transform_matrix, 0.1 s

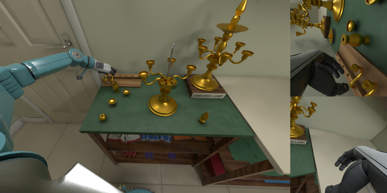R 455 -332 295, 5 12 -99, 91 -41 0, 52, tips 15 13 124, 24 80 125, 6 80 125. L 616 503 87, 59 25 -77, -39 92 0, 24, tips 15 -27 125, 24 -66 125, 6 -66 125. Base. Camera 170 34 491, 63 30 -72, 43 -90 0
right matrix: 0.407 0.912 0.053 0.455 0.904 -0.410 0.122 -0.332 0.133 -0.002 -0.991 0.295; gripper: 0.052; thumb: 0.015 0.013 0.124; index: 0.024 0.080 0.125; middle: 0.006 0.080 0.125
left matrix: -0.707 -0.391 0.590 0.616 -0.298 0.921 0.253 0.503 -0.642 0.003 -0.767 0.087; gripper: 0.024; thumb: 0.015 -0.027 0.125; index: 0.024 -0.066 0.125; middle: 0.006 -0.066 0.125
base: 0.000 0.000 0.000

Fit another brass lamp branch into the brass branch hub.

right matrix: 0.407 0.912 0.053 0.454 0.904 -0.410 0.122 -0.332 0.133 -0.002 -0.991 0.295; index: 0.024 0.081 0.125
left matrix: -0.707 -0.391 0.590 0.619 -0.298 0.920 0.253 0.504 -0.641 0.003 -0.767 0.083; index: 0.024 -0.065 0.125
